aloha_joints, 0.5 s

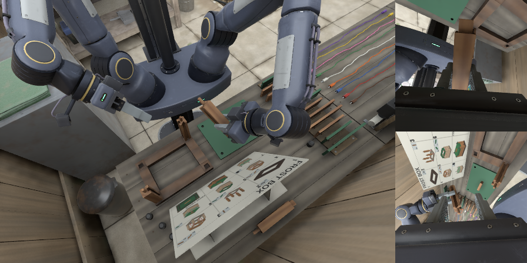R joints 48 -22 36 123 36 64 33, 333 -155 379, 31 56 -77, -79 -30 -53, 52. L joints -4 43 13 85 5 89 55, 385 53 267, -63 -33 -71, 53 -85 -7, 29. Torso joints 582. Base. Camera 646 -93 777, -46 11 -88, 39 92 -9
[-0.068, 0.745, 0.227, 1.491, 0.094, 1.554, 0.966, 0.26, 0.843, -0.379, 0.627, 2.155, 0.623, 1.112, 0.569, 0.47, 0.582, 0.000, 0.000, 0.000]

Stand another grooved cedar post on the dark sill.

[-0.149, 0.854, 0.251, 1.357, 0.226, 1.624, 1.133, 0.00, 0.794, -0.571, 0.963, 2.262, 0.728, 0.829, 0.738, 0.47, 0.582, 0.000, 0.000, 0.000]
